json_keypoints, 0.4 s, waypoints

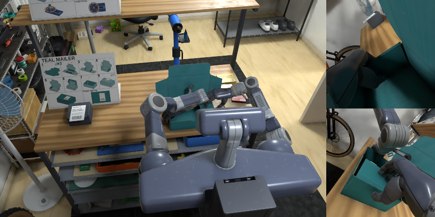R 555 -125 956, 3 45 -89, 4 89 45, 51, tips 15 14 124, 21 81 126, 4 79 125, -12 80 122, -28 82 109. L 564 106 893, 11 20 -97, -4 -98 -21, 3, tips 15 -39 124, 19 -57 125, 5 -57 125, -13 -57 122, -28 -58 109. Base. Camera -390 225 1926, 70 -6 -71, -11 -99 -2
{"right": {"points": [550.7, -179.1, 1063.2, 553.1, -156.9, 940.1, 556.1, -93.7, 971.9], "thumb": [14.8, 14.2, 124.1], "index": [21.4, 80.8, 125.9], "middle": [3.7, 79.2, 124.7], "ring": [-12.3, 80.0, 121.9], "little": [-27.5, 81.7, 109.5]}, "left": {"points": [550.4, 81.4, 1009.9, 563.6, 94.5, 890.8, 564.6, 117.4, 895.7], "thumb": [15.1, -38.7, 123.8], "index": [19.2, -57.2, 125.2], "middle": [4.7, -57.1, 124.7], "ring": [-13.0, -56.6, 121.8], "little": [-27.9, -58.4, 108.8]}, "base": [0.0, 0.0, 0.000]}

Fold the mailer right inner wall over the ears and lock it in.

{"right": {"points": [553.2, -170.4, 1065.7, 554.1, -158.4, 941.1, 554.4, -92.8, 967.6], "thumb": [14.9, 13.9, 124.1], "index": [20.8, 80.2, 125.1], "middle": [4.0, 78.9, 125.0], "ring": [-12.2, 80.2, 121.9], "little": [-27.5, 81.8, 109.4]}, "left": {"points": [550.6, 80.9, 1008.5, 563.8, 95.5, 889.7, 564.6, 115.1, 893.9], "thumb": [18.5, -69.6, 108.8], "index": [19.6, -39.0, 117.2], "middle": [4.2, -49.4, 121.4], "ring": [-12.0, -50.6, 119.8], "little": [-27.9, -57.4, 108.8]}, "base": [0.0, -0.1, 0.000]}
